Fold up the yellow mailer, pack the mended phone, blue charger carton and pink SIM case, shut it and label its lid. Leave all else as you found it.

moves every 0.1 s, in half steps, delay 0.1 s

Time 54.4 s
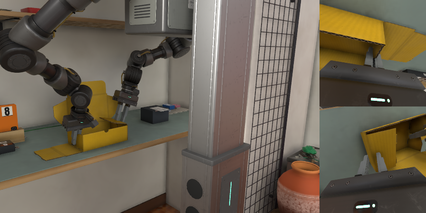C512 R451584561474594479431466436022e518498608 L410599526476594525427500432003e390504461

R493522508523504497500
R497520510522504498500
R497518510522504498497
R495518509522504498500
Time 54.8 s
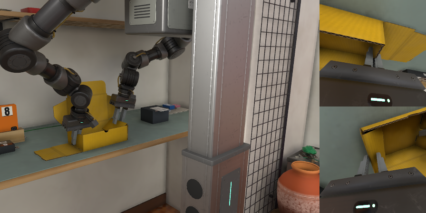C512 R449587561475597496428478434023e512499603 L410599526476594525427500432003e390504461

R494518510522502498500
R494518510522502498500e490524469
R496518511522502498500e499534465
R496522511529502502500e504540461
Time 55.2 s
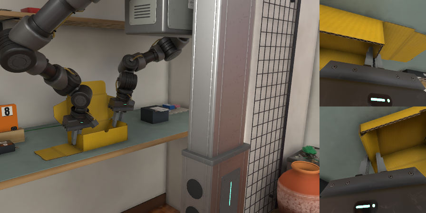C512 R448590562475596511427489433020e507502597 L410599526476594525427500432003e390504461

R496524516532502504500e507540460
R498520512523502504500e508528474
hold
hold
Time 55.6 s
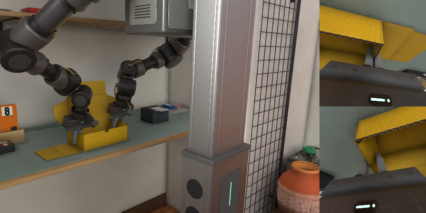C512 R447593563473592528426499433021e508510589 L410599526476594525427500432003e390504461

hold
hold
hold
R492508514511496509496
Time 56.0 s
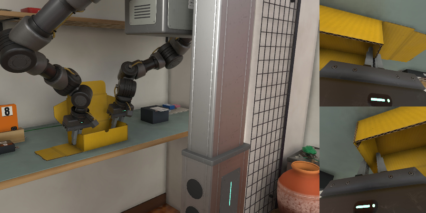C512 R446594564473592529426499433021e508510589 L410599526476594525427500432003e390504461

R484510523521494516500
R488512525521496519500
R496516523519500515500
R499516518513502510496
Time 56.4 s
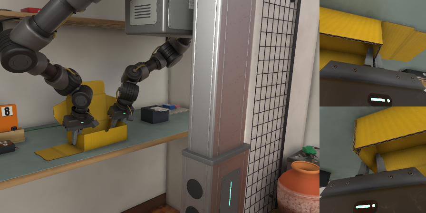C512 R444595566463585537428499430018e508508591 L410599526476594525427499431003e390505461

R501514514
R501510510503500499496
hold
R502506508501502498497
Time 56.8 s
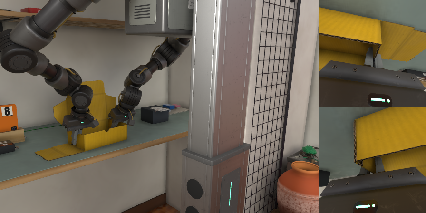C512 R444596567459582541428499430013e507507591 L410599526476594525427499431003e390505461

hold
R501506507501502498497
R501506507502502497497
R501506507504502498497
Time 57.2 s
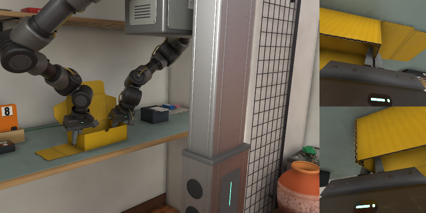C512 R444596567459582540428499430012e507507591 L410599526476594525427499431003e390505461

hold
R499504506501502498497
hold
R500504504
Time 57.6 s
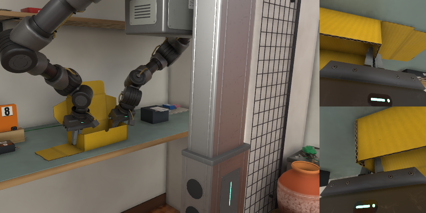C512 R444597568459582541429499430010e507507591 L410599526476594525427499431003e390505461

hold
hold
R500514504
R500524504
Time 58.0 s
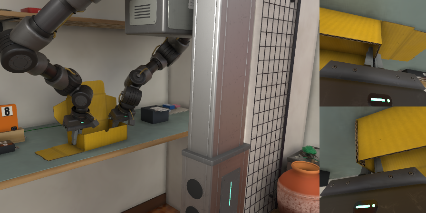C512 R444597568459582540429499430009e507507591 L410599526476594525427499432003e390505461

R500532504
R500536504
R500542504e487508479
R500544504503502499500
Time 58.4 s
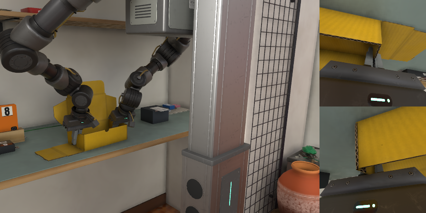C512 R444599568459582540428499430010e507508590 L410599526476594525427499431003e390505462

R499540506
R494504503500500500500 L495504501500500500500
R494502503500500500500
R493502505 L496502502
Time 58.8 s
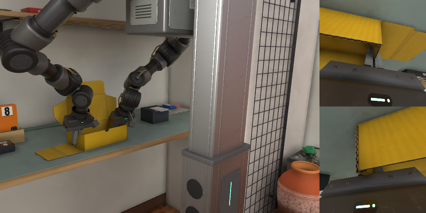C512 R445600567462584538429499430010e506508590 L410599526475594525428499431003e390505462

hold
hold
R501502503
L502504501
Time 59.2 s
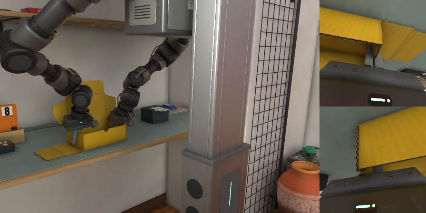C512 R444600568462584538429499430010e506508590 L409598527475593525428499431003e390505461

hold
hold
hold
R501520505508502507500 L503502499499502497511
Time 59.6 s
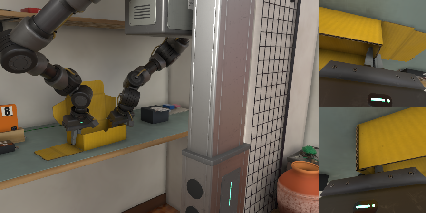C512 R444600568462584538429499430009e506508590 L409599527475594525428499431003e390505461

R503536506511504509500
R506540506
R506542506509504505500
R496502502500500500500 L494504503500500500500
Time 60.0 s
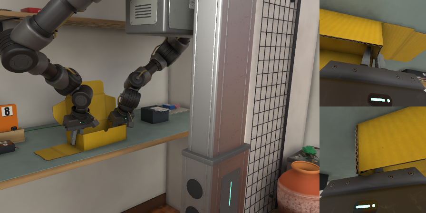C512 R444600568460583539429499430010e506507589 L410598526476594525427499431014e390505462

R495504504 L493502505
hold
hold
hold
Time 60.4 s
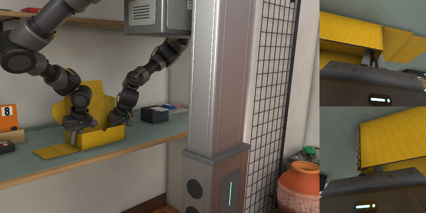C512 R443600568462585537429499429009e507508590 L409599527476594525427500431014e390505461

R500502500
hold
R501502503
hold
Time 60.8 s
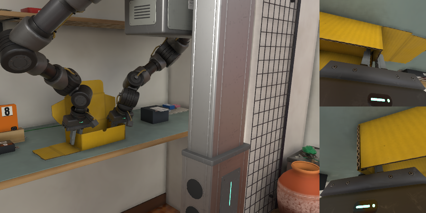C512 R443600568461584538429499429009e506508590 L409599527476594525427499431014e390505461

hold
R501502503
hold
hold
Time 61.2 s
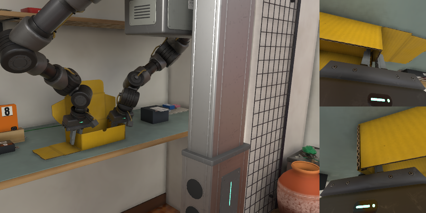C512 R443599568461584538429499430009e506508590 L410599527476594525427500431014e390505461

R501498503502500501508
R501494503
R501494503
hold
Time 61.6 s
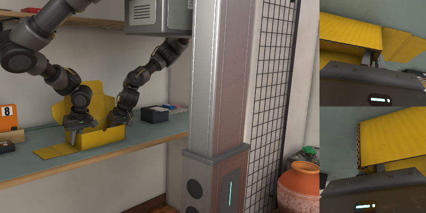C512 R443599568461583539429499430017e507508590 L409599527476594525427500431014e390505461

hold
hold
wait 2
R500504500500500500495 L499494502494498494508
R500508500 L497488501486498488500
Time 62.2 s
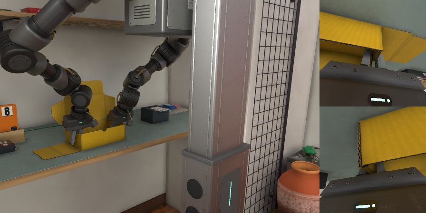C512 R443599569460583539429499430017e507508590 L409599527476594525427500431014e390505461

R501510498500500500496 L496484502480498482500
R500510500500500500496 L496482502481498477500
R500510500500500500497 L495470501483498474500
L494458499487500470500
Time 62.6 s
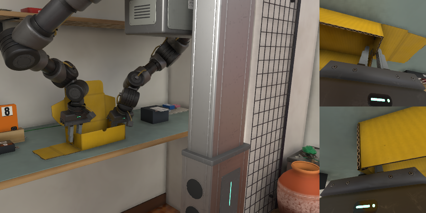C512 R443599568460583539429499430009e506508590 L409595527487598514428500430022e389503466

L492448491497500468500
L482446478505500471500
L460468457505500482500e468464436
L436494438501500494500
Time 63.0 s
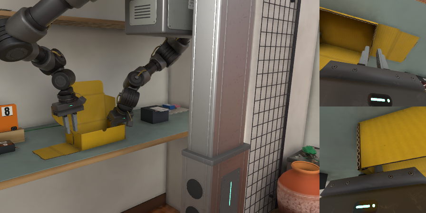C512 R443599568461583539429499430009e506508590 L407585525509599511430514430022e384496462

L425508430497500501500
L426516428495502504500
L427528431492500507500
L429538434490500510500
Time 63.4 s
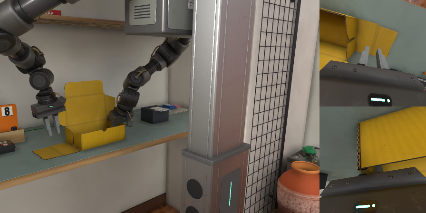C512 R443599568461583539429500430009e506508590 L393585510510599510430514430022e380491449

L439548445489500512500
L453554457489500512500
L471552474491500508500e508516514
L484544488e507514516
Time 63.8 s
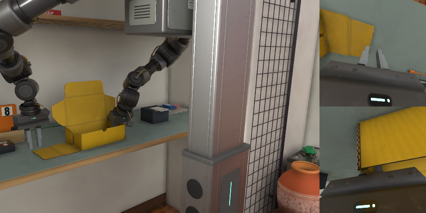C512 R443599568461583539429500430009e506508590 L380595498503600502429503430022e381492446

L495532497498500503500
L498520499
L500510500
L500504500
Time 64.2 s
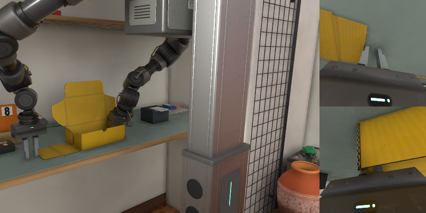C512 R443599568461583539429499430009e506508590 L378602496500600499429500430022e382495448

hold
hold
L504502509
L510500515
L510496515
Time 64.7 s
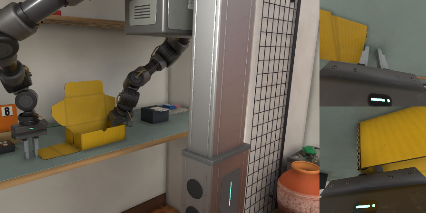C512 R443599568461583539429500430009e506508590 L378603496500600499429499429022e382495449

L505488507501502498500
L507478508
L509468512505500496500
L513460517509500492500
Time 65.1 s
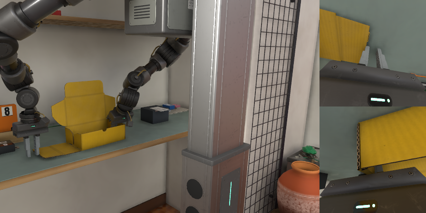C512 R443599568461583539429500430009e506508590 L379600497500600499429499430021e382494449

L519456523512500486500
L530458533516500484500
L535466539517500482500
L541490544516500484500
